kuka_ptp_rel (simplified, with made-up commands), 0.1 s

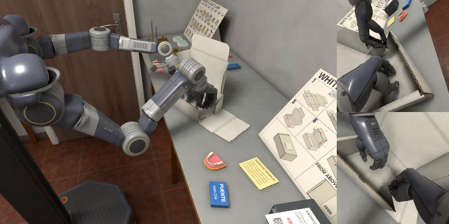R joints 10 48 -6 78 18 -93 -19, 611 -211 55, -4 -2 -100, 94 34 -4, 0, tips 14 46 121, 22 51 126, 3 49 124, -12 51 122, -28 53 109. L joints 1 83 -93 40 116 -51 -56, 626 -85 18, 11 -3 -99, -16 99 -5, 23, tips 15 -28 123, 20 -66 125, 4 -66 125, -12 -67 122, -28 -69 109. Torso joints 533. Base. Camera 122 -757 598, 40 67 -62, 84 -54 -3

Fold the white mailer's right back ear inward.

R: PTP_REL {A1 0.59, A2 1.11, A3 0.71, A4 -0.01, A5 0.28, A6 0.12, A7 0.12}
L: GRIP(29.6)
